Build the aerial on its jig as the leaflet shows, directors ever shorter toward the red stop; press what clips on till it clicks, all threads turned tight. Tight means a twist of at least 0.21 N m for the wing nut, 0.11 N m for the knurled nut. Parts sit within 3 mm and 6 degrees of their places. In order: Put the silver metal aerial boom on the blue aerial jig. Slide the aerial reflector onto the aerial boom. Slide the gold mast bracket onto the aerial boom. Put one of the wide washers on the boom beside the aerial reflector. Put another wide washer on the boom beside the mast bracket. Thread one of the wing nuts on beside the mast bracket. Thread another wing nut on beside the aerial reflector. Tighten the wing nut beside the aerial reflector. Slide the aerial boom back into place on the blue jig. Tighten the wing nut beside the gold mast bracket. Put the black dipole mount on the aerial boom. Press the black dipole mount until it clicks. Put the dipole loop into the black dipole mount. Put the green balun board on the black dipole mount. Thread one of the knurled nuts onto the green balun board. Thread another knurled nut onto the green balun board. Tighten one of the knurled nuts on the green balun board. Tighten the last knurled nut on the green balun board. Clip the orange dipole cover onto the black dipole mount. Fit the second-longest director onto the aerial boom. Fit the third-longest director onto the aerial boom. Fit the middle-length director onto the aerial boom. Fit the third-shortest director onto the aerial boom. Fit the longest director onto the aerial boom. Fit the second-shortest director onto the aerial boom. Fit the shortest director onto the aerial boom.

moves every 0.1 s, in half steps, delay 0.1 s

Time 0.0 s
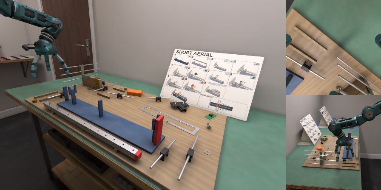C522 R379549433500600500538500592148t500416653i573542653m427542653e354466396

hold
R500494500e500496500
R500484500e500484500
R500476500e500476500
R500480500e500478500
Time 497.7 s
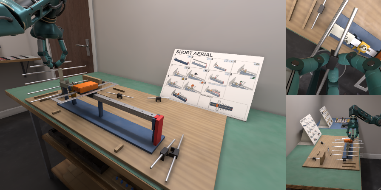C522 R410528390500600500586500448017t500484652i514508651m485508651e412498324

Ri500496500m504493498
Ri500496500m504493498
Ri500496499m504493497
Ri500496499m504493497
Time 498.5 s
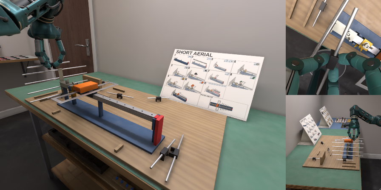C522 R409529389500600500586500448017t500484652i514508651m486508652e411498322

Ri500496499m503493497
Ri500496499m503493497
R514500496i500496499m504493497
R543502490503502501500i500496499m504493497
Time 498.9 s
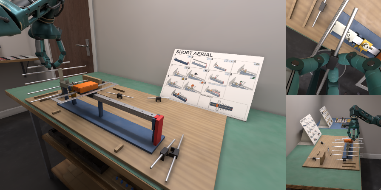C522 R409529389500600500586500448017t500484652i514508651m485508651e411498322

R575506481507506500500i500496500m504493498
R601510470510508501500i500496500m504493498
R615510461510508501500i500496499m504493497
R617510453509508499500i500496499m504493497
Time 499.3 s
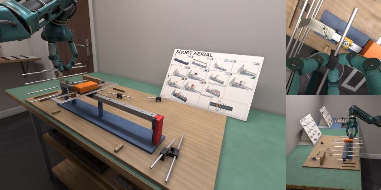C522 R429531384499600506583504444017t500484652i514508651m485508652e421501316

R612508449510508496500i500496499m504493497
R607510445510508496500i500496499m504493497
R605510442510508496500i500496499m504493497
R603510435508508495500i500496499m504493497
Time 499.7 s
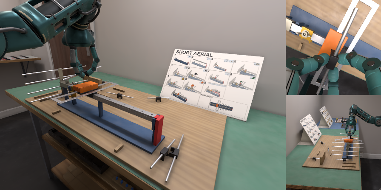C522 R450532375501599512580506441017t500484652i514508651m486508652e428503309

R597516432508508495500i500496499m504493497
R583528436508508495500i500496499m504493497
R564542448506508494500i500496499m504493497
R538550467i500496499m504493497
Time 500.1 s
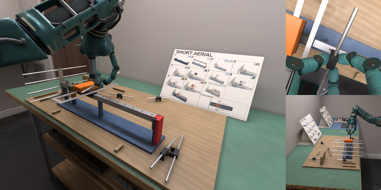C522 R469537362505598518577508436017t500484652i514508651m486508652e436507299

R517544485i500496499m504493497
R505522497i500496499m504493497
R500506500i500496499m504493497
Ri500496499m504493497
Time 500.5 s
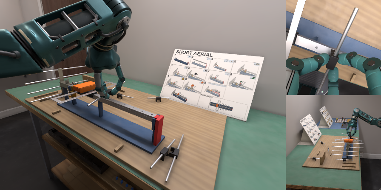C522 R473544359507598519576507436017t500484652i514508651m486508652e436509294

Ri500496500m504493497
R500498500504500502500i500496500m504493497
R500498500511498507500i500496499m504493497
R502500499516496511500i500496499m504493497
R502500499517496513500i500496499m504493497
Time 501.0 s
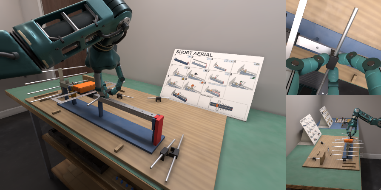C522 R473543359505597522576511436017t500484652i514508651m486508652e436509294

R500502500516498511500i500496499m504493497
R500510500i500496499m504493497
R501514502i500496499m504493497
R503508505i500496499m504493497
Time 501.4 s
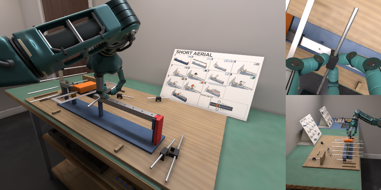C522 R472544359497595532576523439017t500484652i514508651m486508652e437510291

R504502507498500501500i500496499m504493497
R504500507495500503500i500496500m504493497
R503502505490500506500i500496500m504493497
R504506507481500512500i500496499m504493497
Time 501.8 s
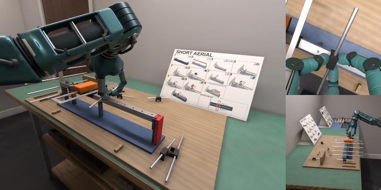C522 R473546361496595530576522439017t500484652i514508651m486508651e439508293

R504508507476500515500i500496499m503494497
R502510503478500514500i500495499m504493497
R500510500484500512500i500495499m503494498
Rt500511495i498494498m504493497
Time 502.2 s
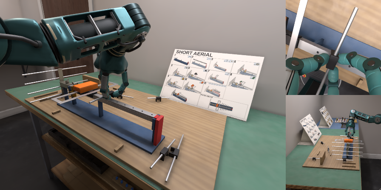C522 R474546361487598516574520436016t500484652i514508651m487508650e445500299

Rt500513493i496493497m504493497
R501504497t500513494i496492497m505492497
Rt500512494i496492497m504492497
Rt500511495i496492497m504492497
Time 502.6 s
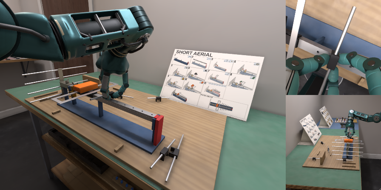C522 R473547361485598514574520435015t500485652i514508651m487507650e445499299

R502502499i496492498m504492498
R502498499i497492498m504492498
R502492499i497492497m504492497
R500490500t500510496i498493498m502494498
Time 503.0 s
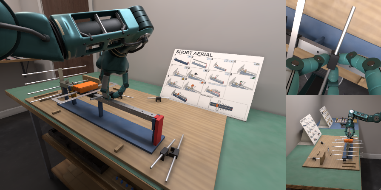C522 R474547361485598513574520435015t500484652i514508651m487507651e445499299

R500488500t500509496i499495498m501495498
R500488500i499495499m501495499
R500488500t500510495i499495498m501495498
Rt500511495i499495499m501495499
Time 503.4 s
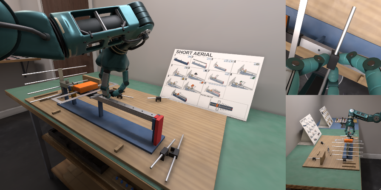C522 R474544361485598513573520435016t500484652i515508651m486508651e445499299

Ri499495498m502495498
Rt500510496i499494499m502495499
Rt500509496i498494498m502495498
R501486502499502498500i498494499m502495499
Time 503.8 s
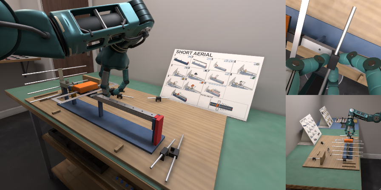C522 R474544361485598514573520435016t500485652i515509651m486508651e445499299

R507458507497510499500t500510495i498494498m502495498
R519444519494524499500i499494498m502495498
R536458534492546498500i499494498m502495498
R547478546490564499500t500509496i499494499m501495499
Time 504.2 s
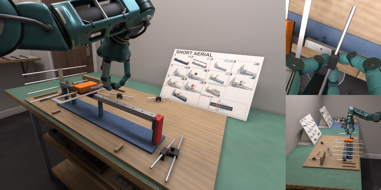C522 R476536364487598512565518426016t500485652i515508651m486508651e447496302

R552484550489570497500i498494498m502495498
R555484550491570496500t500511494i496493497m503494497
R555484550492572495500t500512494i495492497m505493497
R557486549494572494500i495492496m505492497
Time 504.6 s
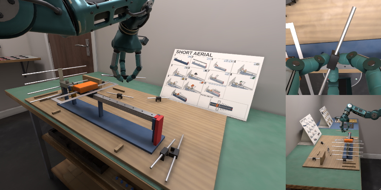C522 R486533373493599510528511405015t500485652i515508651m487508651e448491306

R556486548494570494500i495492496m504493497
R551486544496564493500i495492497m504493497
R542488537497554492500i496492497m504493497
R529492524499538494500i496492497m504493497
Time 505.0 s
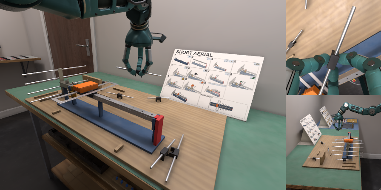C522 R497530382499600507480506402015t500485652i514508651m487508651e449480314

R515496512i496492496m504493497
Rt500510495i498493498m502494498
Rt500508496i499494499m501495499
Ri499494499m501495499
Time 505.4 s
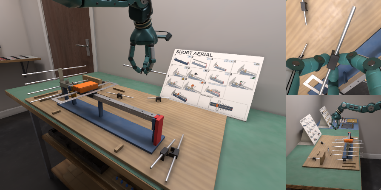C522 R501529386503600506464506407015t500485652i514508651m487508651e449474317

R500504500t500510496i498494499m501495499
R500512500t500511495i498494498m501495499e499514498
R500524500i498494498m501495498e499528498
R499538498t500509496i498494498m501495499e500542500
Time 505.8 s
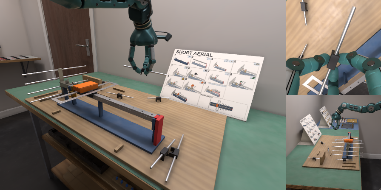C522 R501530386503600506464507407016t500485652i515508652m486508651e449475317

R500548500i498494498m501495499e500544500
R500558500i498494498m501495499e500546500
R500554500t500510495i498494498m501495498e500546500
R500548500i498494498m501495498e500546500
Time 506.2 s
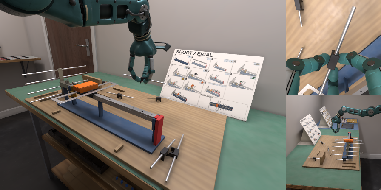C522 R501540386503600506464506407016t500485652i515508651m486508651e449484317

R500544500i498494498m501495498e500546500
R500546500t500509496i498494498m501495499e500546500
R500544500i498494498m501495499e500546500
R500544500i498494498m501495499e500546500
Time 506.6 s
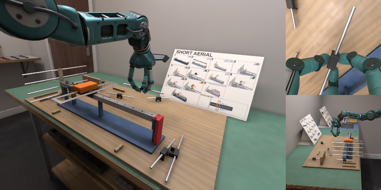C522 R501550386503600506464506407016t500485652i515508651m486508651e449493317

R500544500t500510495i498494498m501495499e500546500
R500546500i498494498m501495499e500546500
R500546500i498494498m501495499e500546500
R500542500t500509496i498494498m501495499e500546500
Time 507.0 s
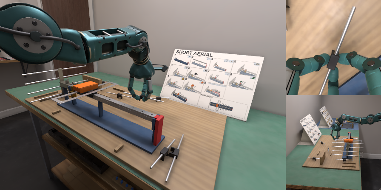C522 R501560386503600506464506407016t500485652i515508651m486508651e449505317

R500534500i498494498m501495499e500546500
R500522500i498494498m501495499e500532500
Rt500510495i498494498m501495498
Ri498494498m501495498
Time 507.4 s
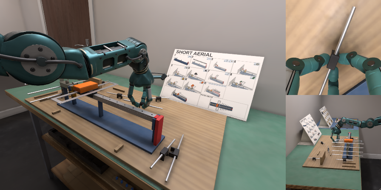C522 R501567386503600506464506407016t500485652i515508651m486508651e449512317

Ri498494498m501495498
Rt500509496i498494498m501495499
Ri498494498m501495499
R500502500i498494498m501495499
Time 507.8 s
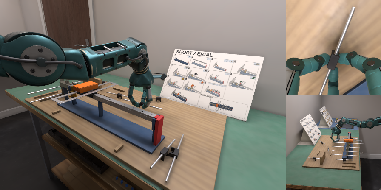C522 R501566386503600506464506407016t500485652i515508651m486508651e449512317

R500508500t500510495i498494498m501495499
R500514500i498494498m501495499
R500518500i498494498m501495499
R500516500t500506497i499496499m501497499
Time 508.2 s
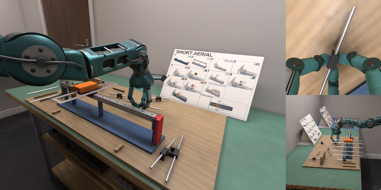C522 R501568386503600506464506407016t500485652i515508651m486508651e449512317

R500510500t500501500i500499500m500499500
Rt500499500i501500500m499500500
Rt500499500i501501500m498501500
Rt500499499i502501500m498501500
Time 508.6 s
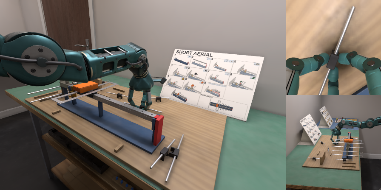C522 R501570386503600506464506407018t500483653i515509652m486508651e449512317

Rt500498499i503502500m497502500
Rt500492499i506504500m494504500
Rt500491500i507504500m492504500
Ri505503501m494503501
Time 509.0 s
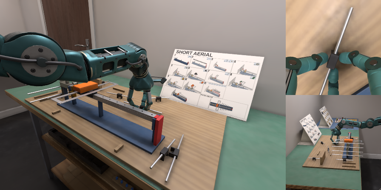C522 R501570386503600506464506407025t500479652i518511652m482510651e449512317

hold
R500494500
R500474500
R500460500
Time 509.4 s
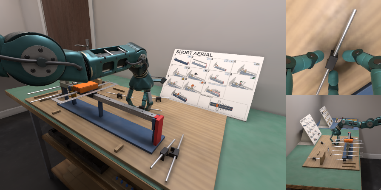C522 R501570386503600506464506407038t500473652i523513652m477513652e449512317

R500470500
hold
hold
R500486500
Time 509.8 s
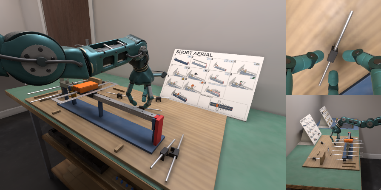C522 R501564386503600506464507407038t500473652i523514653m477513652e449512317

R500474500
R500476500
hold
hold
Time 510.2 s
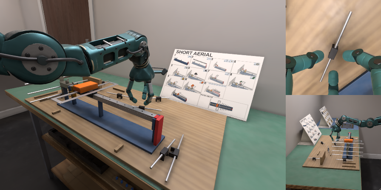C522 R501560386503600506464507407038t500473652i523514653m477513652e449511317

hold
B503500500
B511500500
B518500500
